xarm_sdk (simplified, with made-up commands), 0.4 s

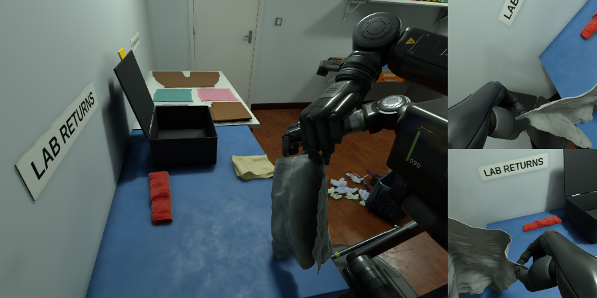R 507 -59 210, 31 65 -69, 91 -42 2, 0, tips 16 41 122, 17 54 124, 7 45 63, -10 43 56, -22 42 51. L 557 103 345, -8 37 -93, -99 -17 2, 0, tips 14 -42 124, 17 -54 125, 6 -45 63, -10 -43 56, -22 -41 51. Base. Camera 812 411 577, -19 -82 -53, -98 19 5
right.set_servo_cartesian([506.8, -59.5, 210.1, 178.5, -46.1, 66.5])
right.set_gripper_position(0)
right.move_thumb(16.0, 41.1, 122.4)
right.move_index(17.0, 53.6, 124.0)
right.move_middle(6.7, 44.7, 62.8)
right.move_ring(-10.4, 42.6, 55.9)
right.move_little(-22.0, 41.8, 51.0)
left.set_servo_cartesian([556.5, 103.3, 344.7, 178.7, 22.0, -80.7])
left.set_gripper_position(0)
left.move_thumb(14.1, -41.6, 123.7)
left.move_index(16.6, -54.3, 125.0)
left.move_middle(6.1, -44.9, 62.8)
left.move_ring(-9.8, -42.6, 55.7)
left.move_little(-21.7, -41.4, 51.2)
base.move(0.0, 0.0, 0.0)

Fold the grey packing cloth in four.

right.set_servo_cartesian([510.0, -85.0, 248.0, 179.1, -34.0, 74.1])
right.move_thumb(17.1, 52.3, 117.8)
right.move_index(18.9, 42.1, 118.8)
right.move_middle(6.6, 44.6, 62.7)
right.move_ring(-10.6, 42.9, 55.7)
right.move_little(-21.6, 41.8, 51.0)
left.set_servo_cartesian([543.7, 105.8, 341.1, 176.8, 17.5, -84.2])
left.move_thumb(17.2, -56.7, 118.0)
left.move_index(19.5, -38.7, 118.8)
left.move_ring(-10.0, -42.5, 55.6)
left.move_little(-21.4, -41.4, 51.3)
base.move(0.0, -0.2, 0.0)
